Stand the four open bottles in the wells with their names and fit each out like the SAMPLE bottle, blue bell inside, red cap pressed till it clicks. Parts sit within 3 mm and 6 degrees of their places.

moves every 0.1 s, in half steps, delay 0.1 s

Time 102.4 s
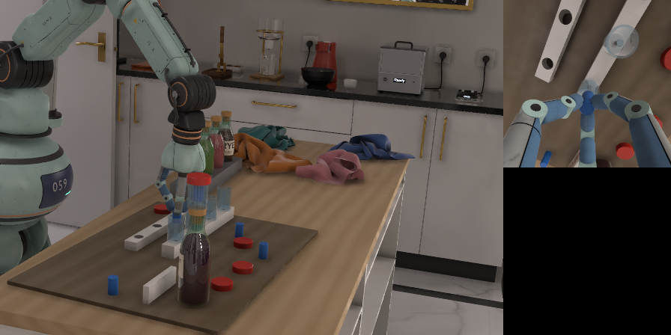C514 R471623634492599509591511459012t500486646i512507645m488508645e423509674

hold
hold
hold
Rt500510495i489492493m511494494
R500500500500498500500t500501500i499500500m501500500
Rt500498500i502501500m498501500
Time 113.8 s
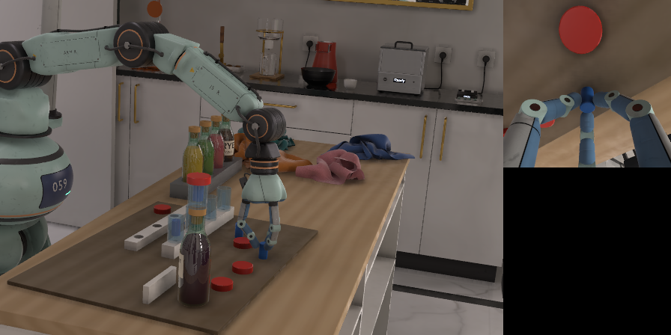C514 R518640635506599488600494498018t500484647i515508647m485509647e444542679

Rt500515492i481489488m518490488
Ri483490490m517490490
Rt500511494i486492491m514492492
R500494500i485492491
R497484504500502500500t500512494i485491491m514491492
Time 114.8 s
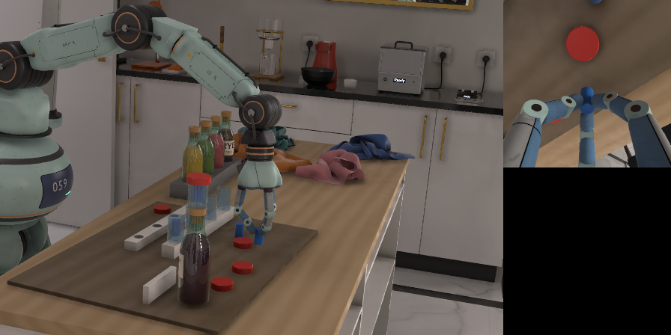C514 R514632639506599489599493492013t500486646i512507646m487508645e442531682

R445460569504520501500
R443460569504520503500i483490489m516490490
R443460569506520503500
R445462569506520503500
R447466568504520503500
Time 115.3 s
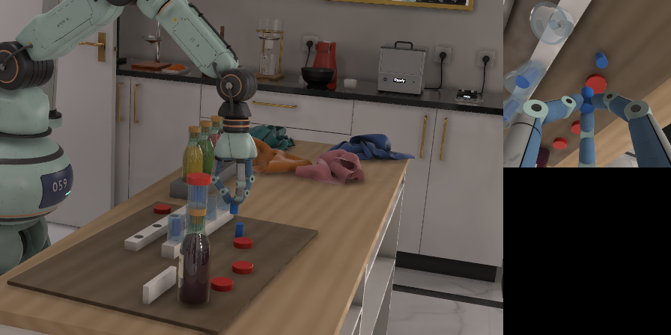C514 R500621657504599491596494475012t500486646i512507646m487508645e432508692

R453474561504518503500
R458486551504514503500t500514493m517490490
R469500535504510503500
R482506523504508503500
R492504511
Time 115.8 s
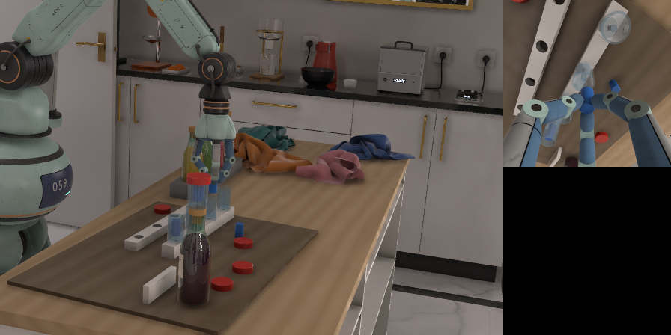C514 R487616672502600493592496461012t500486646i512507646m487508645e425496700

hold
hold
R500500500
R500500500498500500500
R502502502490500498500
R502506502484500497500
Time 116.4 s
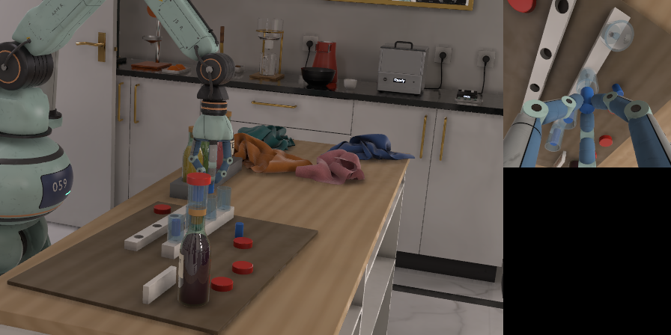C514 R486617674501600493591496459012t500486646i512507646m487508645e425496700

R502508502488500498500i484490490m516490490
R500510502
R500510500
R500512498
R500514500
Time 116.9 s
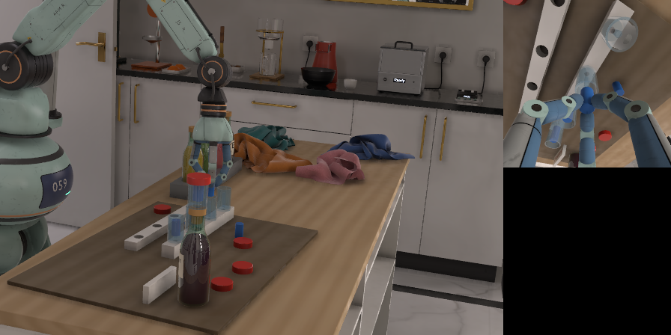C514 R487619674502599486591492459012t500486646i512507646m487508645e425496702

R500516500
R500518500
R500518500
R500514500
R500508500
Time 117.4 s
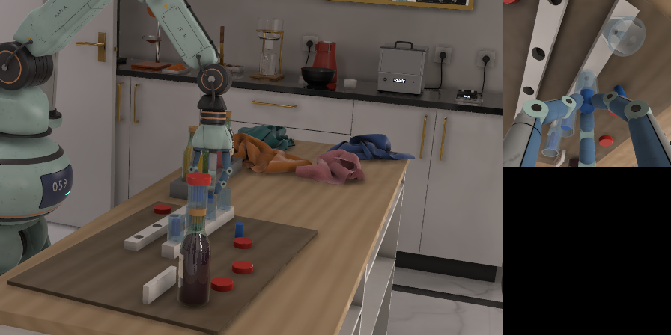C514 R487623674502599486591492459012t500486646i512507646m487508645e428499701

R500504500
hold
hold
Rt500507497i492494496m508495496
R500500500500498500500t500499500i499500500m501500500
Rt500498500i502501500m498501500
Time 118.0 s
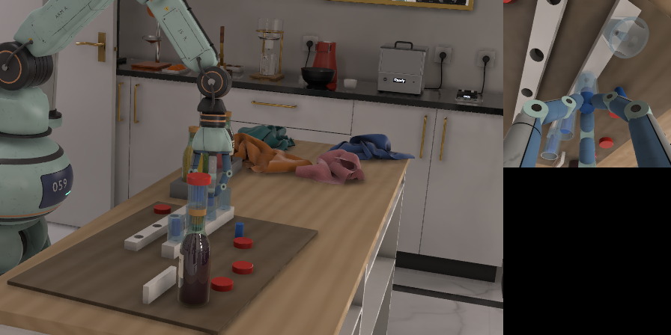C514 R487624674502599485591492459013t500486646i512507646m487508645e428499701

R500500500500502500500t500496500i503502500m497502500
R504494499500506500500t500489500i510506500m491505500
R509486496502508498500t500474500i523513500m479512500
R518482491504518499500t500478500i520511500m483510500
R527484485507528497500t500487500i513507500m489506500
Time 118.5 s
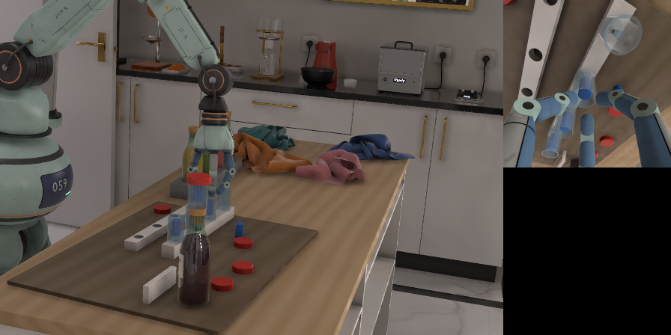C514 R488623674502599486590492456035t500474646i521513646m478513646e428499701

R534490482509532497500i504502500
R534496482509534497500
R534502482509536497500
R533506484507536497500
R535514484507534497500
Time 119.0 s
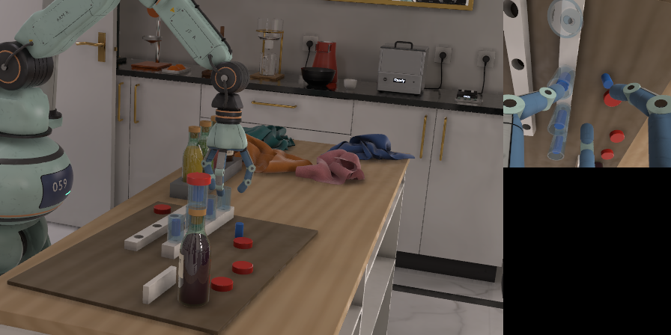C514 R496621669501600493573495431061t500461646i534519646m467519646e431504697

R533524484506532499500
R527542485506528499500
R521554487504522499500
R514548492504514499500
R509532496502508500500
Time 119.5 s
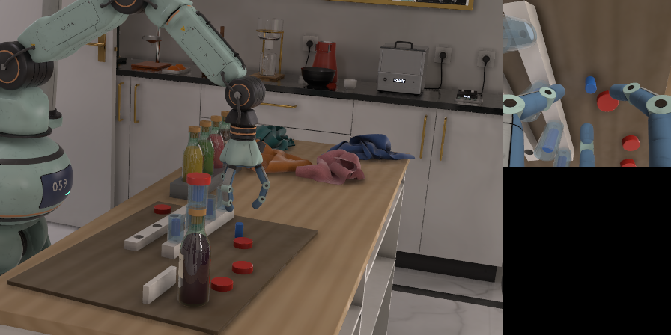C514 R504629665500600499550499414061t500461646i534519646m467519646e438516692

R504516499
hold
R500500500500500498500
hold
hold
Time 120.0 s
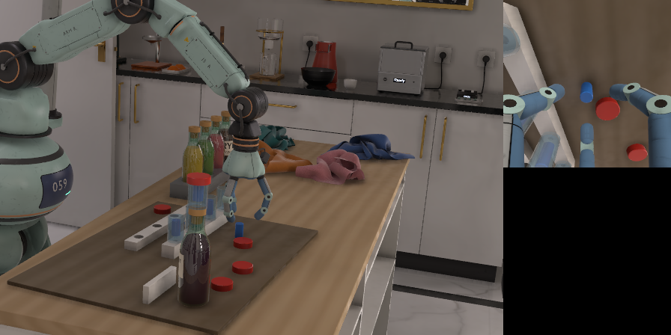C514 R505634665500600500547500412061t500461646i534519646m467519646e440519691

R500512502t500505500i496497500m505498500
R500524502t500511500i490494500m510495500
R500526502t500511500m510495500
R500520500t500511500i490495500m510494500
R498514500t500511500i490495500m510494500
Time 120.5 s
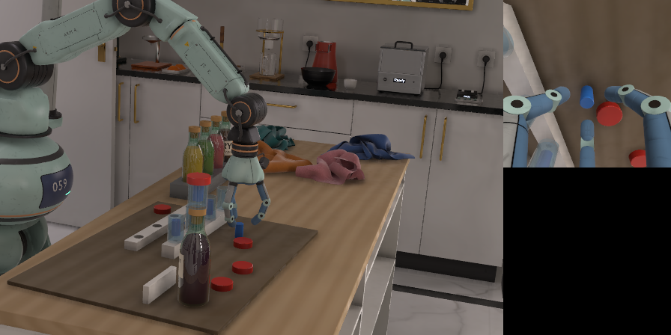C514 R505638665500600500547500412044t500470646i527515646m474515646e441521691

Rt500511500i490494500m510494500
Ri493496500m506496500
R502500500t500508497i490494495m510494495
Rt500503500i497498500m503498500
R500500500t500508496i489494494m511494494
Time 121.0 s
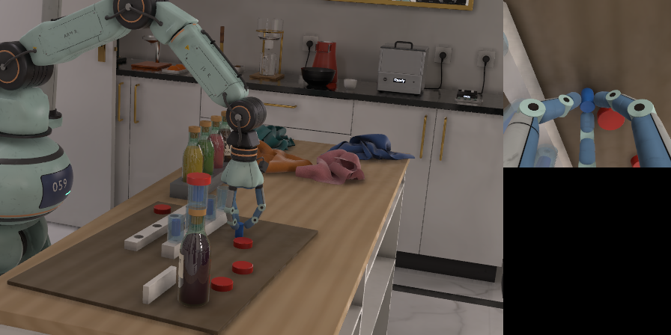C514 R505639665500600500547500412017t500484646i515509646m486508646e441522691

Rt500519490i477487485m523487485
Rt500528481i466481470m534480470
R500498500t500525484i469482474m531482474
R500492502i470483476m530482475
R499482504
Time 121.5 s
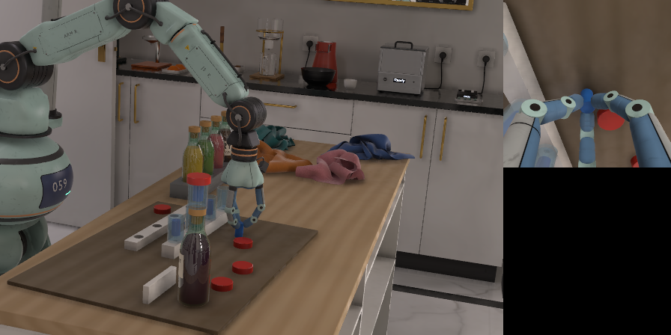C514 R505639665500600500547500412011t500487645i512507645m488507645e441522691

R496468511500504500500
R490456525500506500500
R482444544500510500500
R477436559500516502500
R474436568500518502500
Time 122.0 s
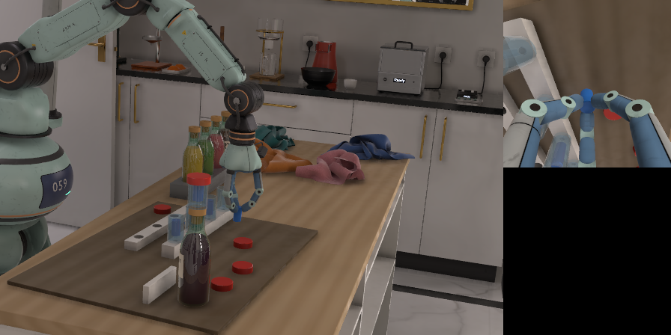C514 R503629671501600500543499410012t500487645i513507645m488507645e437513695

R473440572500520500500
R473456570502518500500
R477476563502516502500i469484476
R483494548500514502500
R488504532500510500500
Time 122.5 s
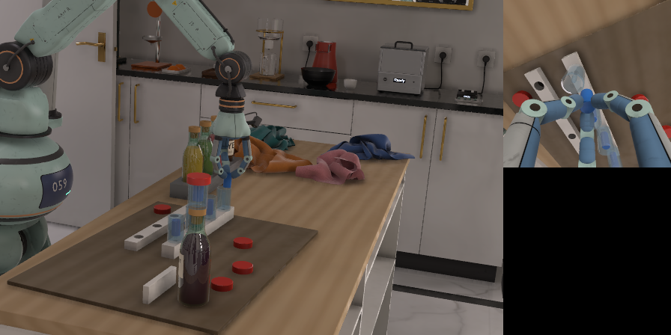C514 R496616689500600500527500404012t500487645i513507645m488507645e429499705

R495504515502504500500
hold
R500500500
hold
hold
